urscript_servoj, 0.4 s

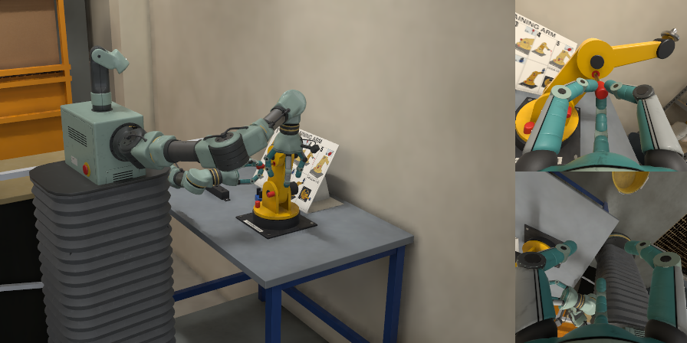R joints 130 76 -112 95 -123 132 -24, 401 -492 340, 0 9 -100, -100 8 0, 79, tips 0 -48 146, 41 23 146, -41 24 146. L joints 48 -7 -85 99 -15 -100 -106, 521 -194 265, 96 -24 11, -22 -50 84, 14, tips 0 14 145, 12 -7 145, -14 -8 146. Torso joints 345. Base. Camera -850 -2006 1059, 57 75 -34, 80 -60 1
servoj([2.2740, 1.3301, -1.9533, 1.6519, -2.1420, 2.3011, -0.4256]) # right
rq_move(113) # right
set_thumb([0.000, -0.048, 0.146]) # right
set_index([0.041, 0.023, 0.146]) # right
set_middle([-0.041, 0.024, 0.146]) # right
servoj([0.8370, -0.1273, -1.4803, 1.7208, -0.2620, -1.7430, -1.8439]) # left
rq_move(230) # left
set_thumb([0.000, 0.014, 0.145]) # left
set_index([0.012, -0.007, 0.145]) # left
set_middle([-0.014, -0.008, 0.146]) # left
set_torso([0.345])
set_base([0.000, 0.000, 0.0000])

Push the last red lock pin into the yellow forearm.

servoj([2.2733, 1.3303, -1.9530, 1.6523, -2.1416, 2.3002, -0.4250]) # right
set_index([0.040, 0.024, 0.146]) # right
set_middle([-0.042, 0.024, 0.146]) # right
servoj([0.8937, -0.1274, -1.4713, 1.6287, -0.2490, -1.6675, -1.8130]) # left
rq_move(255) # left
set_thumb([0.000, -0.001, 0.137]) # left
set_index([-0.008, 0.003, 0.132]) # left
set_middle([0.006, 0.005, 0.133]) # left
set_base([0.000, 0.000, -0.0001])
